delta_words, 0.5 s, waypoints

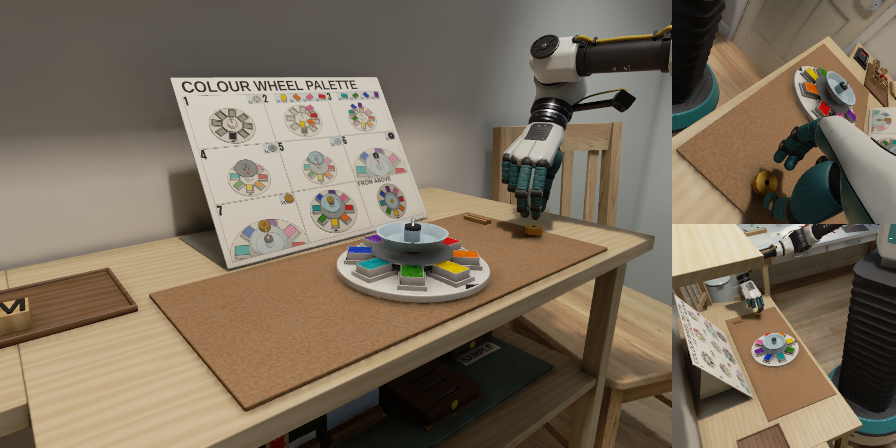R 329 201 750, 0 100 0, -66 0 -75, 33, tips 15 23 125, 24 71 125, 7 70 125, -10 40 66, -22 39 59. Base. Camera 256, 0 29 96, 100 1 0

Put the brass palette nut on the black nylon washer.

R down 33 near 1 tipaway 0 open 7t500497500i500504500m500504500r500500500l500500500 B500500500
